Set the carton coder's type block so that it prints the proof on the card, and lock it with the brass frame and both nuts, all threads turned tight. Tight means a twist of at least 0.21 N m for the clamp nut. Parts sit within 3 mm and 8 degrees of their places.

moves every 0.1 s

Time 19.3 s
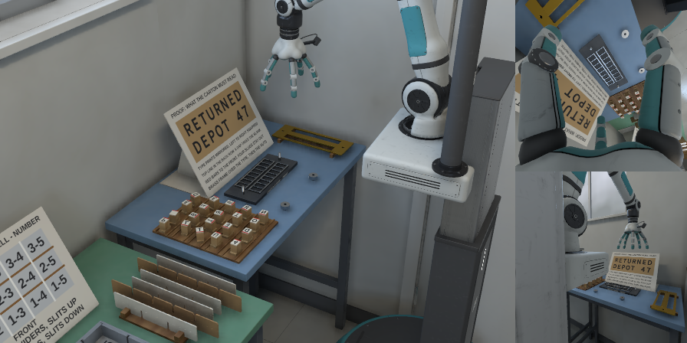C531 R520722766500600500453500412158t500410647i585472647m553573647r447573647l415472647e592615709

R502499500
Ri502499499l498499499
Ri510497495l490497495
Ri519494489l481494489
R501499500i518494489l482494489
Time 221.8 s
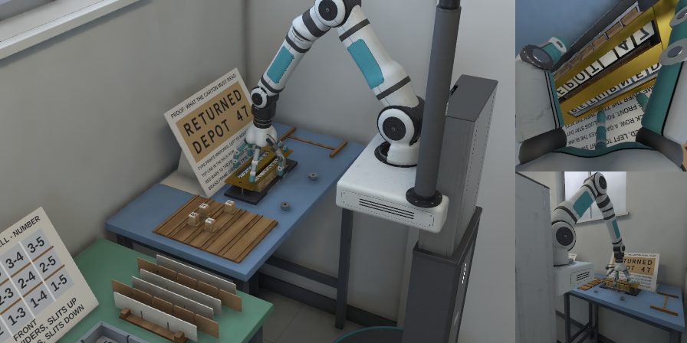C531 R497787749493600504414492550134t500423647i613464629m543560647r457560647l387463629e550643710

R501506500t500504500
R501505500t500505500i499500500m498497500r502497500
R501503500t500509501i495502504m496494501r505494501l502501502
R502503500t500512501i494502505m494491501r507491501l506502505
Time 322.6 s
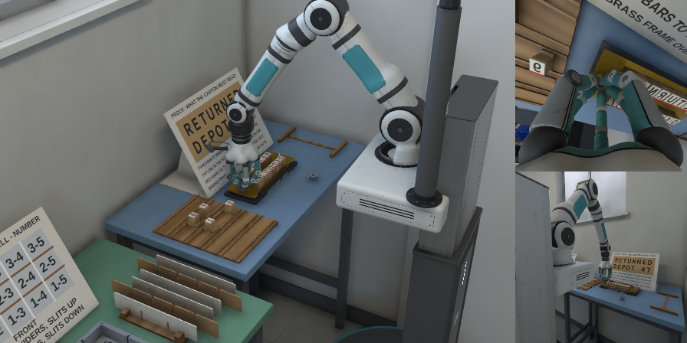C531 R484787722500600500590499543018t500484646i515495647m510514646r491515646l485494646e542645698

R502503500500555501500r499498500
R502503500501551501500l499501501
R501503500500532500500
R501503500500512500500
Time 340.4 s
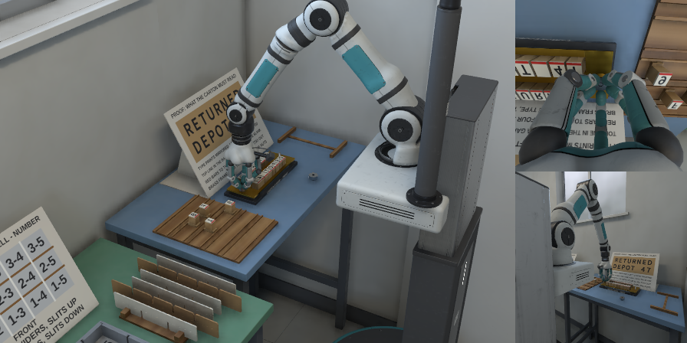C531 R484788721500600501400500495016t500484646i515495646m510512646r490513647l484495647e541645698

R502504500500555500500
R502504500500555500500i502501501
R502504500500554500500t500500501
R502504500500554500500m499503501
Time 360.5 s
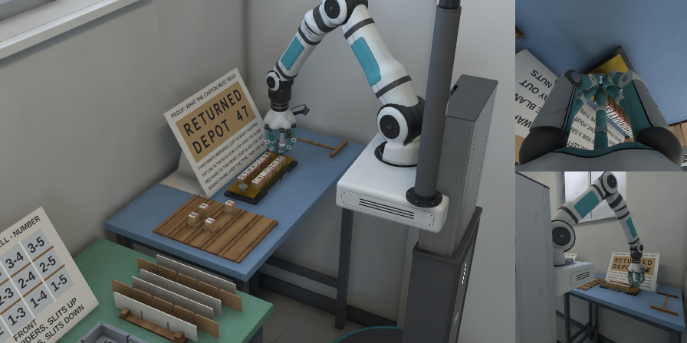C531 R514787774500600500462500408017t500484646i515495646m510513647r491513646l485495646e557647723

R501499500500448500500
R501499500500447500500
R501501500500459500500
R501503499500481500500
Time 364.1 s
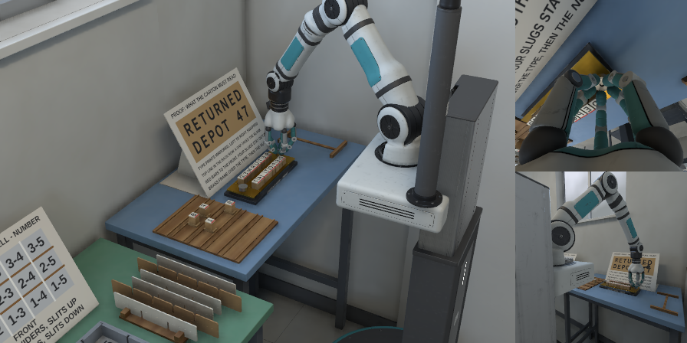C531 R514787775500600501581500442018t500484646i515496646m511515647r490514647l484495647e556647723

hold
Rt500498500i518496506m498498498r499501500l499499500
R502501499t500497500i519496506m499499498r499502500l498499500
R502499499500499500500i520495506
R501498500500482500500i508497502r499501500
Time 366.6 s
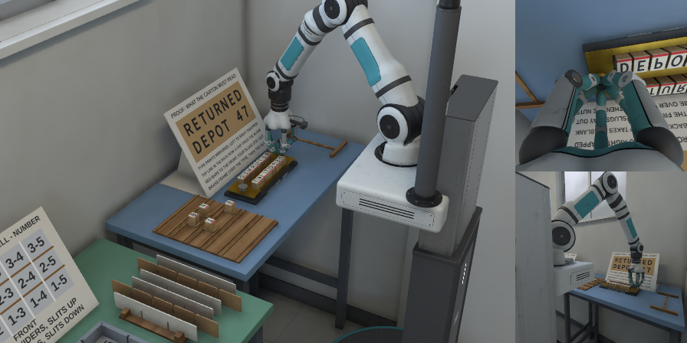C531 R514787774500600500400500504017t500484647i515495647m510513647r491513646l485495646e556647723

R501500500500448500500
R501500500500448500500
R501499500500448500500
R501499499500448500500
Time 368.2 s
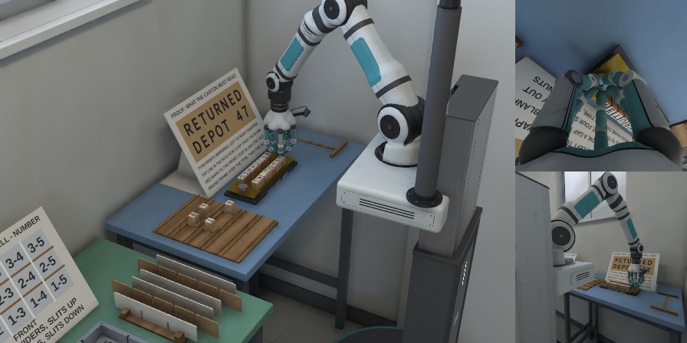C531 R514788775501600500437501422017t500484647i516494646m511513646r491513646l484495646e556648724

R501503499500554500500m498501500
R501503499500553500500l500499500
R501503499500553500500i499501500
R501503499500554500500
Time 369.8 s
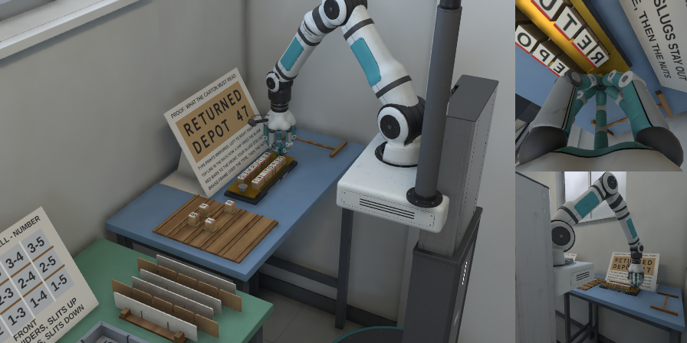C531 R514788775501600500555499583017t500483647i516496647m509514647r491513646l484496647e556648724

R500504499500554501500
R501504499500554500500m501499500l503496500
R501504499500554500500i500499500
R501504499500553500500
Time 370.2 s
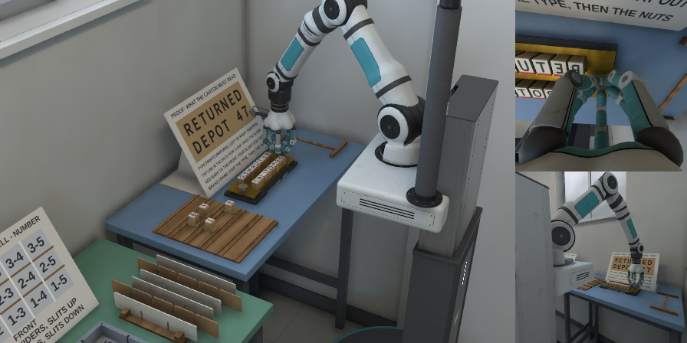C531 R514788775500600500600500510017t500484647i515495647m510514647r491514646l485493647e556648724

R501504499500553500500i501500500m500499500l502499500
R501504499500553500500i501500500
R501504499500538500500r499500501l501500500
R501503499500517500500t500499500
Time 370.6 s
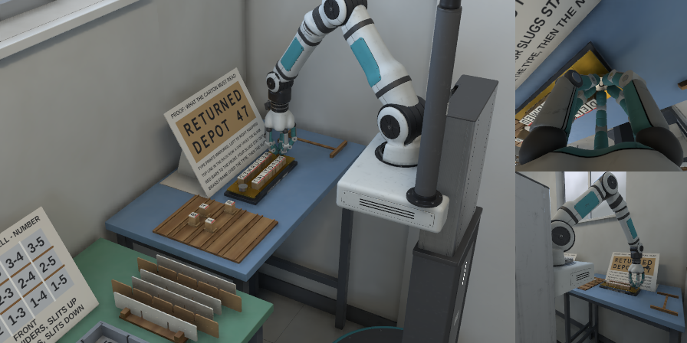C531 R514788775500600500583500444017t500484647i516495646m511513647r491514646l485493647e556648724

R501503499500505500500m498499500
Rr499500500l500501499
Ri501500500m498500500r498500500l499501499
R500501499t500498500i502499500m499502500r497502500l497501499
R500498499500500500500m499503500r497503500l497501500
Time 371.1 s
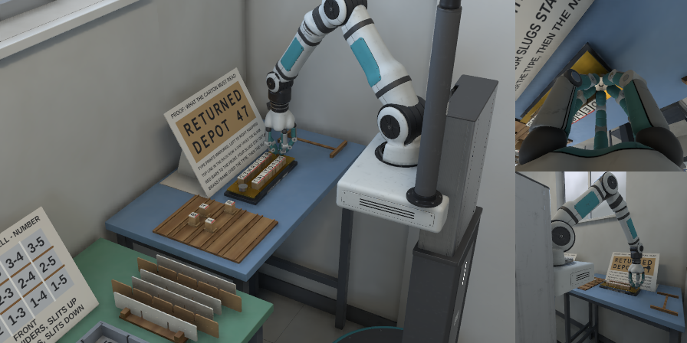C531 R514788775501600500581499441018t500483647i517495646m511513647r490514646l484494646e556648724

R500498499500485500500m499503500r498502500
R501498499500464501500m500502500r500501500
R502498499500452501500t500501500m500499500r501500500
R502499500500448500500t500504498i495502498m497495497r504496498l504501498
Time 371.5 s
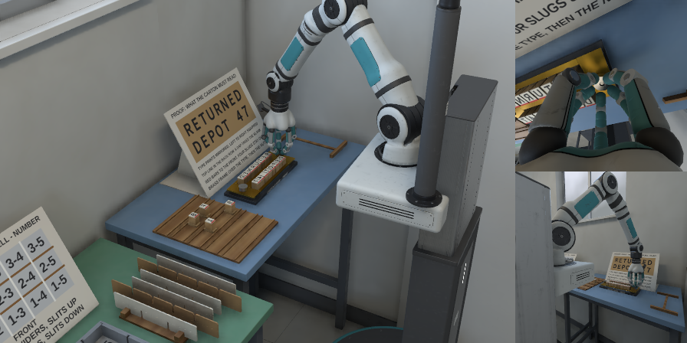C531 R514787774500600500598500482022t500481647i518494646m510516647r488516646l482494646e556647723

R501500500500448500500t500502500i498501500m499498500r501499500l501500500
R500500500500448500500t500501499i498501499m499498499r501499499l502500499
R501499500500448500500t500503499i495501498m497496498r503496498l505502498
R501499500500448500500t500499501i501500501m501501501r499501501l498500501
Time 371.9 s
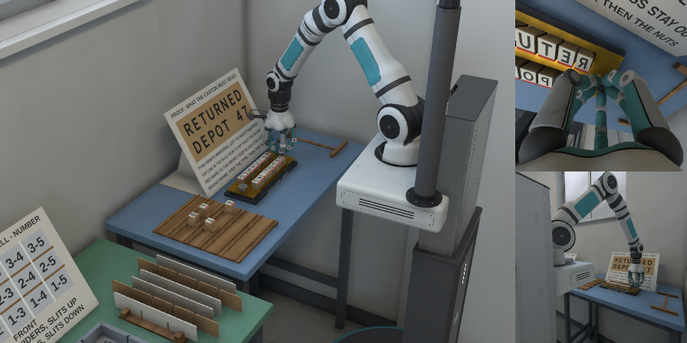C531 R514787774500600500582499557015t500484645i514495645m508512645r491513645l485495645e556647723

R501499499499448500500t500502500i497501499m499498499r502498499l502501499
R501500499499448500500t500498501i502499502m502502502r498502502l497499502
R501500500500448500500r499501501l499500501
R501499500500448500500i502499501r499501501
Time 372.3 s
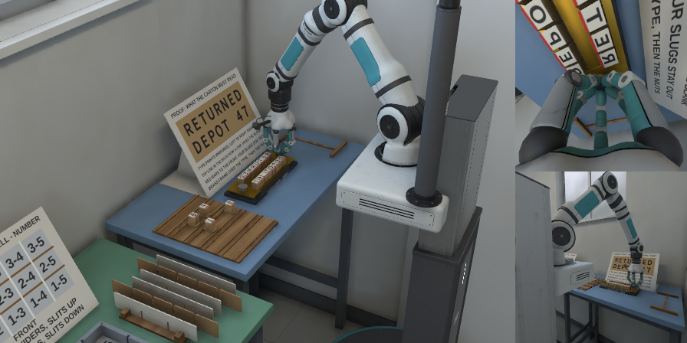C531 R514787774500600500528500596015t500484646i514495646m509512646r491513646l485495646e556647723

R501499499500447500500
R501500500500447500500
R501500500500448500500
R500500500500448500500
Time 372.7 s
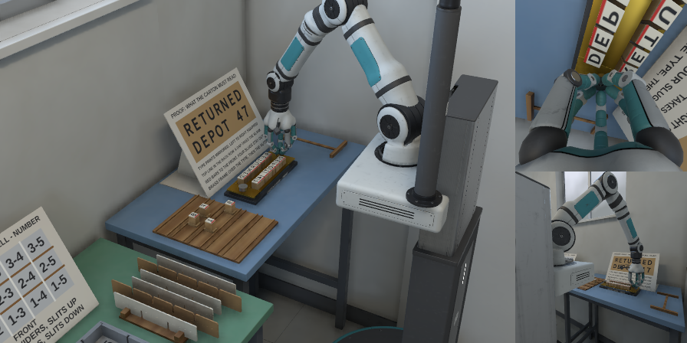C531 R514787775500600500443500582017t500483646i515495646m509513647r490513646l484495646e556647723

R500500499500448500500
R501499499500448500500
R501499499500448500500l501500500
R501499500500448500500
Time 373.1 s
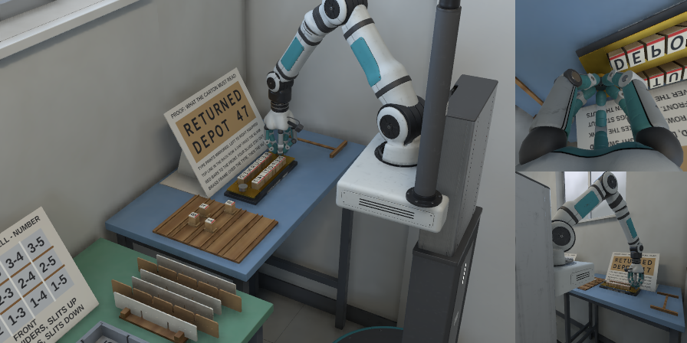C531 R514787774500600500402500518017t500483646i515495646m509513647r490513646l484495646e556647723

R501500500500448500500
R501500500500448500500
R501499499500448499500
R501499499500448499500
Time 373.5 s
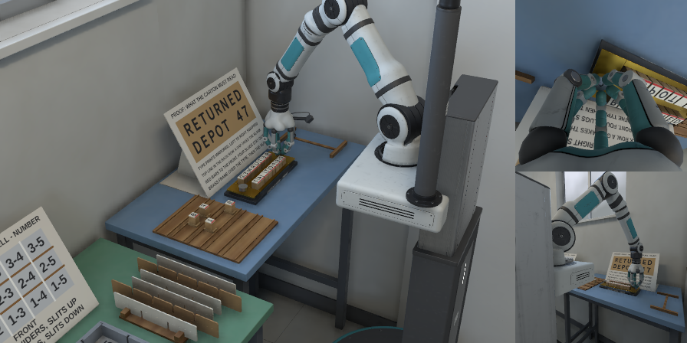C531 R514788774500600500413500451017t500483646i516495647m509513647r490513646l484495647e556647723

R500499500500448500500
R501499500500448500500
R501499500500448500500
R501500499500447500500
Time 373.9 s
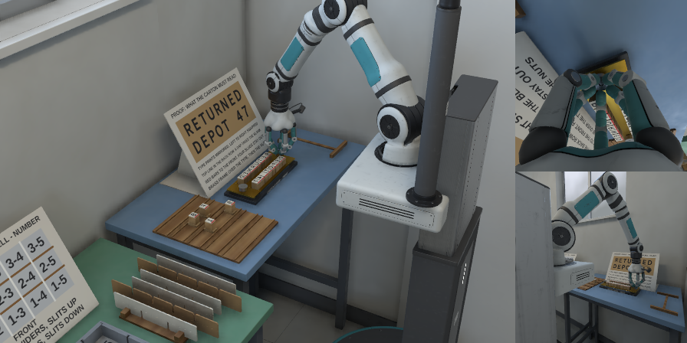C531 R514787774501600500482500402017t500483646i516495647m509513647r490513646l484495647e556647723

R501500499500452500500
R501502500500472500500
R501504500500496500500
R501504500500523500500
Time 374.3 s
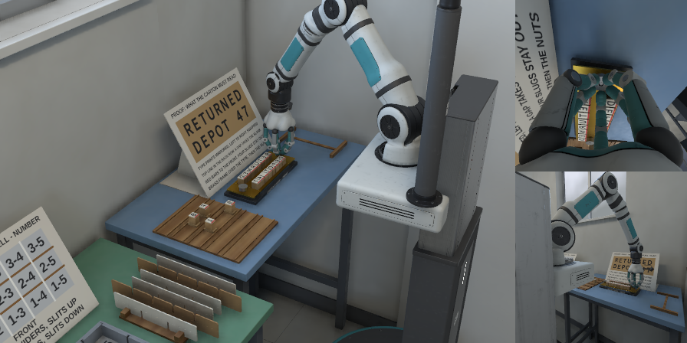C531 R514788774501600501524500403017t500483646i516495647m509514647r490513646l484495647e556647724

R501504500500543500500
R501504500500552501500i500501500
R501504500500553501500m500501500
R501504500500553500500t500501500
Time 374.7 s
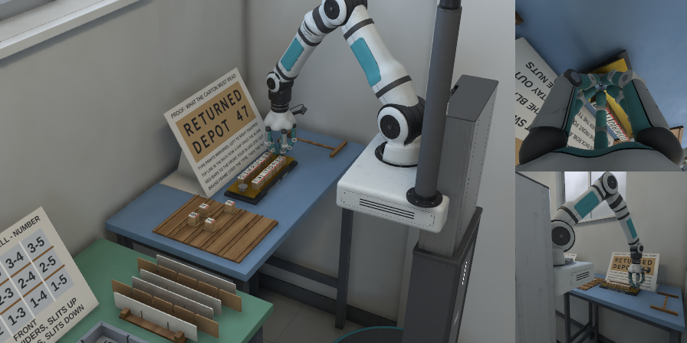C531 R514788774500600500466500406017t500483646i515494646m510513646r490513646l484496646e556648724

R501504499500554500500i500502500
R501504499500554500500m499501501l500498501
R501504499500554500500t500500501
R501504499500554500500
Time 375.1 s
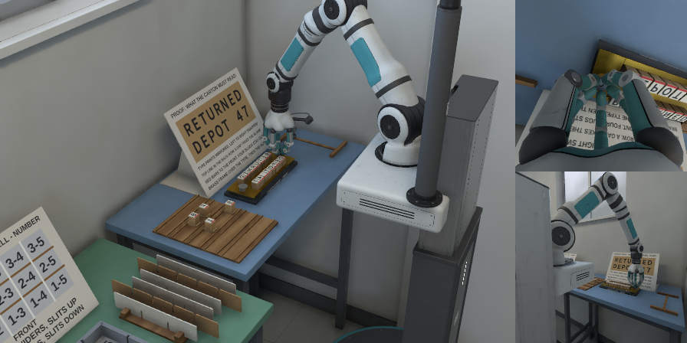C531 R514788775500600500406500467017t500484647i515495646m511513646r490514646l484496646e556648724

R501504499500553500500i501502501m499502501
R501504499500553500500
R501504499500554500500m499502501l501498500
R501504499500554500500m499502501
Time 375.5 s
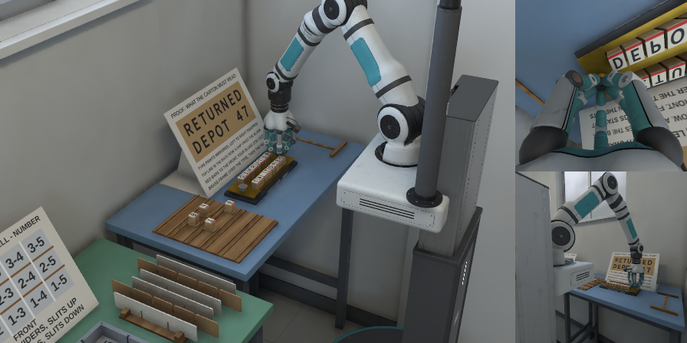C531 R514788775501600500410500543017t500484647i515496646m510513647r490514646l484495647e556648724

R501504499500554501500i501500501
R501504499500553501500t500499500
R501504499500553500500
R501504499500554500500
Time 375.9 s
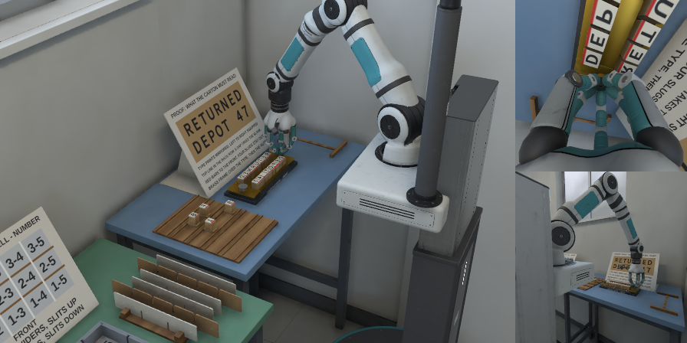C531 R514788775500600500457500590017t500484647i515496647m509513647r490514646l484495647e556648724

R501504499500554500500i502499501
R501504499500554500500t500499500
R501504499500554500500m501502500
R501504498500553500500i503499501
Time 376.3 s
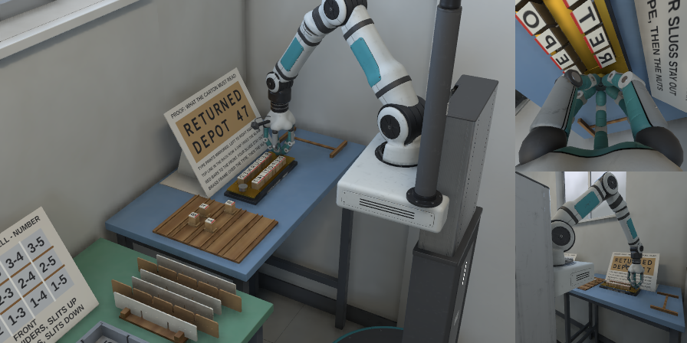C531 R514788775501600500544500590017t500483646i515496646m509514647r490514646l484495647e556648724

R501504499500553500500i503498501
R501504499500554500500l501498500
R501504499500554500500i503498501
R501504499501554500500m500499500
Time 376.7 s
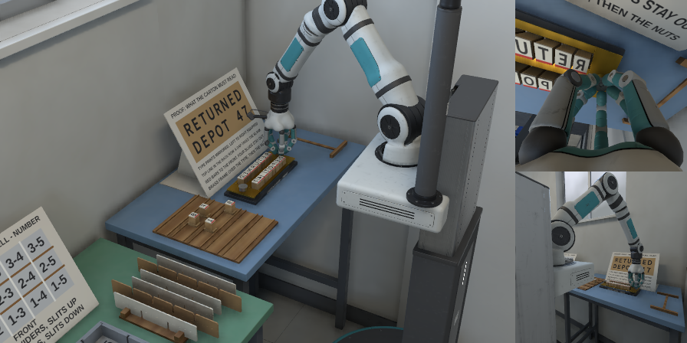C531 R514788775501600500594499533019t500483646i515495646m510515647r491514646l485495646e556648724

R500504499501554500500
R500504499500553501500m500498500r499499501l500497501
R501504500500553501500
R501504500500542500500i502499502r498498501
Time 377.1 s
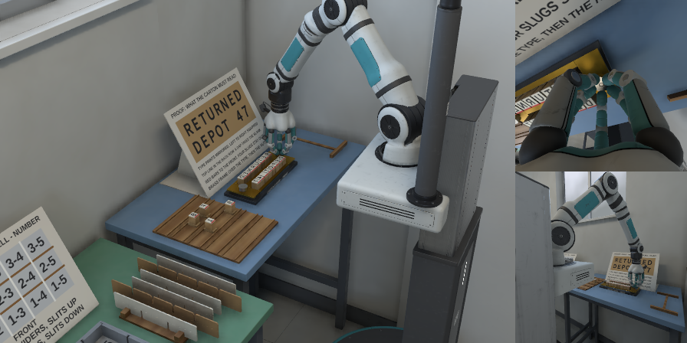C531 R514788774500600500594500466018t500483646i516494646m510514647r492514646l485494646e556648724

R500504500500521500500t500501500m499498500
Rl499499501
R500504500500502500500i501501501r497499501
Ri500501500l498500501
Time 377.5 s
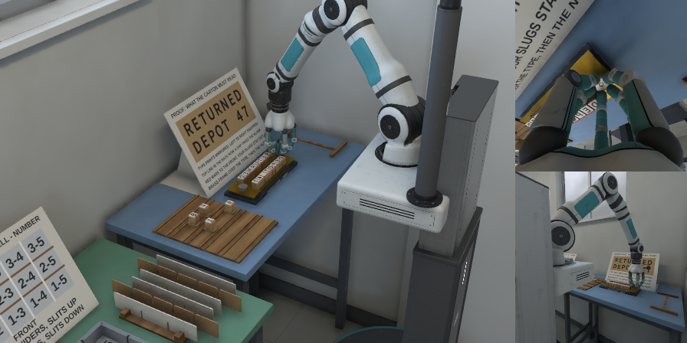C531 R514788774500600500581500441017t500483647i518494648m510514647r492514647l485494647e556648724

Rm499498499
Ri499501499
R500502499t500498500i501500499m500500499r495501501l495499501
R500499499t500497500m501501499r494501501
R500498500500489500500t500497500l496500500
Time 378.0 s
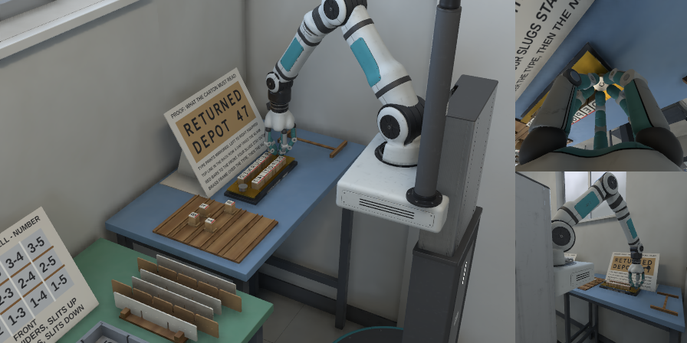C531 R514788774501600500581499441019t500482646i518494647m510514646r488514647l482493647e556648724

R501498500500468500500r498502500l499501499
R502499499500453501500t500501500i499500500r503499499l502501499
R502499499500449501500t500504498i494502497m497495497r507495496l507502497
R501499500500448500500t500507497i489503495m494492495r509491494l511504495
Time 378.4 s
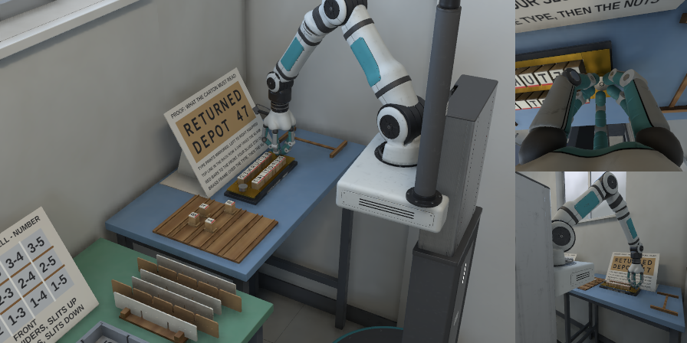C531 R514788774500600500600500507016t500483646i515495646m510513645r490512645l485495645e556647724

R500499500500448500500t500501500i499500500m499499501r501500500l501501500
R501500499500448500500t500500501i499500500m500501501r500500501l499500500
R501500499500448500500t500498502i504499503m502503503r497504503l496499503
R501499500500448500500t500501499i498501499m499499499r501499499l502500499
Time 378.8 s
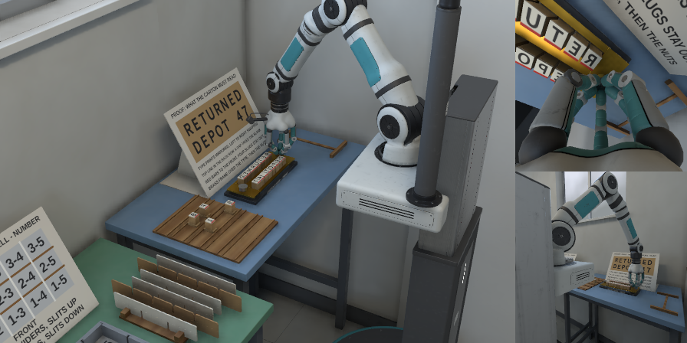C531 R514788774500600500565499576015t500484646i514495646m509512646r491512646l485495646e556647724

R501499500500448500500t500499500i502500501m501501501r499502501l499499501
R501500500500448500500t500499501m501501501
R501500500499447500500
R501500500499447500500l499500501
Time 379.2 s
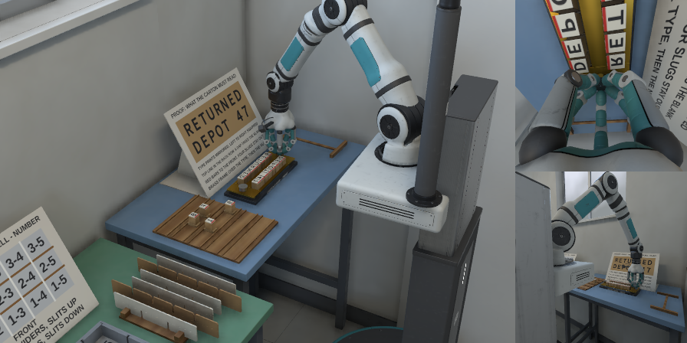C531 R514788774500600500502500600016t500483647i515495646m509513646r491513646l485495646e556647724

R501500499500448500500
R501500499500448500500m501501501
R500500499500448500500m502501501
R500500500500448500500
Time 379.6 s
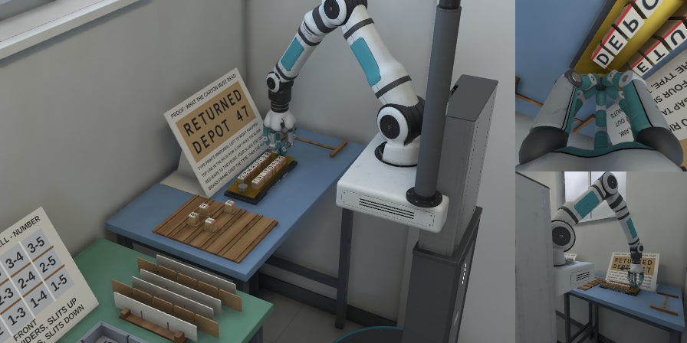C531 R514788774500600500431500572017t500483647i515495646m509513646r490514647l484495647e556647724

R501500499500448500500
R501499500500448500500m500501500
R501499500500448500500m499500500
R501500500500448500500
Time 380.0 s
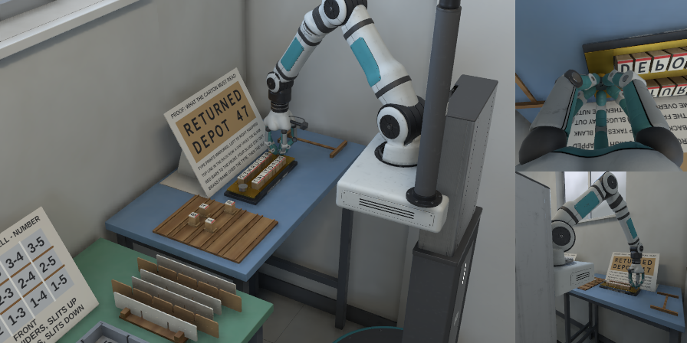C531 R514788775500600500400500502018t500483647i516495646m510514647r490514647l484495647e556647724

R501500499500448500500
R501499499500448500500
R501499499500448500500
R501500500500448500500
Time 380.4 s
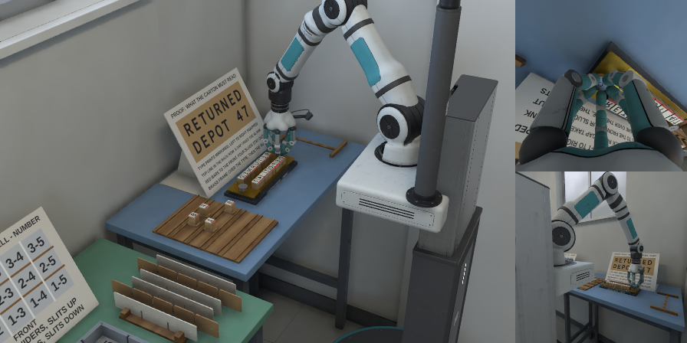C531 R514788774500600500435500424018t500483647i516495646m509514647r490514647l484495647e556647724

R500500500500448500500
R500499500500447500500
R501500499500447500500m501500500
R501500500500450500500
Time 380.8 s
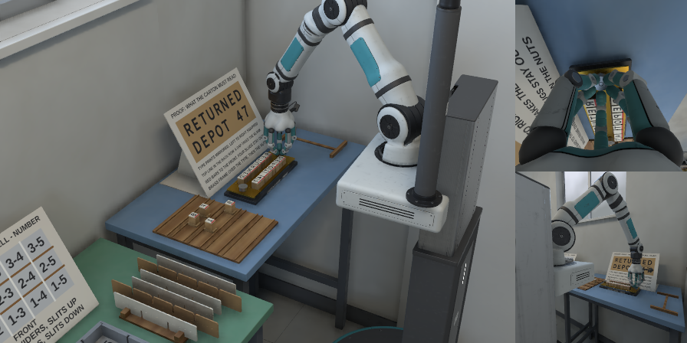C531 R514788774500600500508500400018t500483647i517496647m509513647r490514647l484495647e556648724

R501503500500468500500
R501507499500490500500
R501508499500518500500
R501508499500540500500m501499500
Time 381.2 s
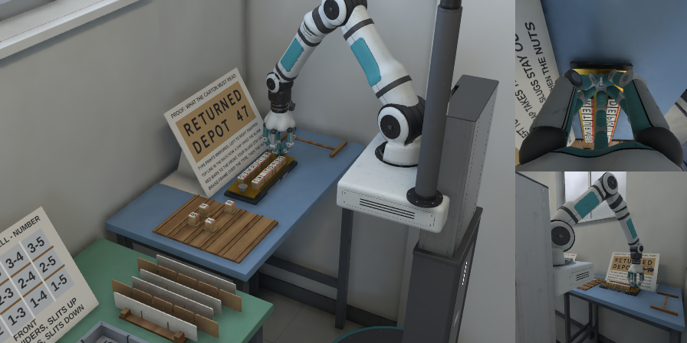C531 R514788774500600500516500401017t500483647i516495646m510514646r490514647l484495647e556648724

R501508499500551500500
R501508499500553500500i499500501
R501507499500554500500
R501507499500554501500t500500499i499500501
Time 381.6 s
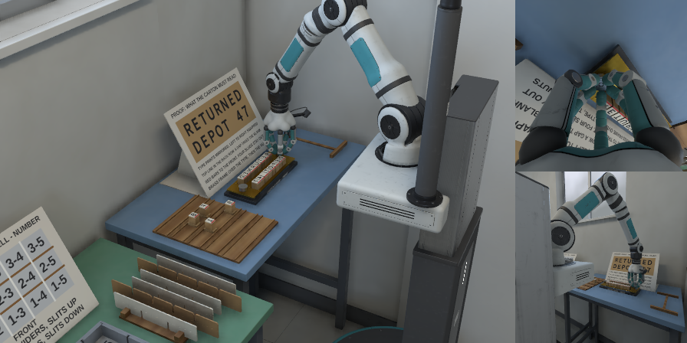C531 R514788775501600501435501424017t500483647i516495646m510513646r491514646l484495647e556648724

R501508499500553501500m500500501r500499500
R501508499500553500500
R501507500500554500500
R501507500500554500500t500500501i501501501r500499500
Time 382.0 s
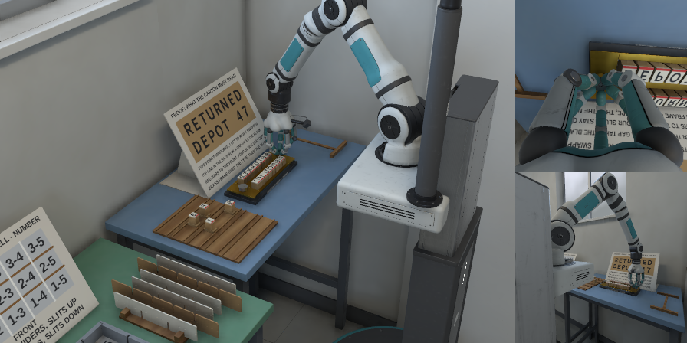C531 R514788774501600501402501482017t500483646i515494646m509513646r490514647l483495647e556648724

R501507500500554501500m501501501
R501507499500553501500l502500500
R501507499500553500500i501502501
R501507499500554500500
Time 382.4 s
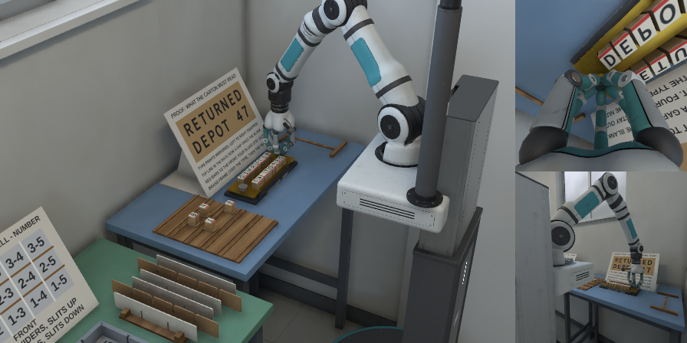C531 R514788775500600500423500564016t500484646i515494646m509513646r490514647l483495647e556648724

R501508499500554500500i502502501
R501508499500554500500m502501501l502499499
R501507499500554500500l503499499
R501507499500553500500m502502501
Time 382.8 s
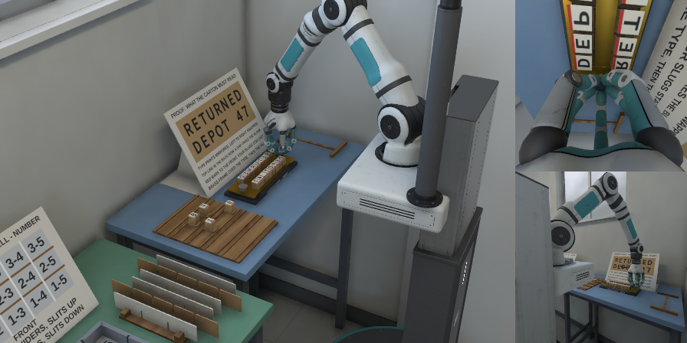C531 R514788775500600500482500598017t500484646i515494646m509513646r490514647l484495647e556648724

R501507499500553500500t500499501i503502501
R501507499500554500500i503503501m501502501r499498500
R501507499500554500500t500499501i503504501m499500500r498497500
R501507499500554501500i503505501l504496499
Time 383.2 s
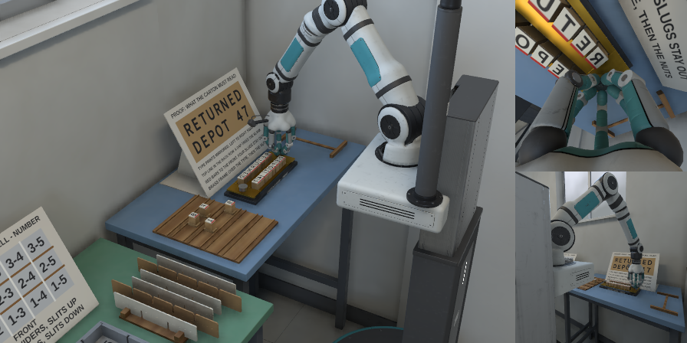C531 R514788775501600500564499577018t500483647i515494646m511514647r492514646l483499646e556648724

R500507499500554501500r497497500l504495499
R500507499500554500500i502503501m498499499r497497500
R500507499500554500500t500499500r496496500l503496500
R500507499500554500500r495495500
